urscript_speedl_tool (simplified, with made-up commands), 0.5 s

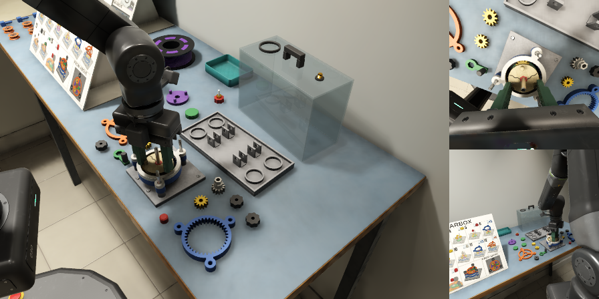R -142 506 514, -1 100 0, 93 1 -36, 48. Base. Camera 567, -1 68 73, 100 1 0

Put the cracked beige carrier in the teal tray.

speedl(in_tool([0.001, 0.001, -0.019, 0.00, 0.00, 0.00]), a=5)
rq_move(167)
set_base([0.000, 0.000, 0.000])
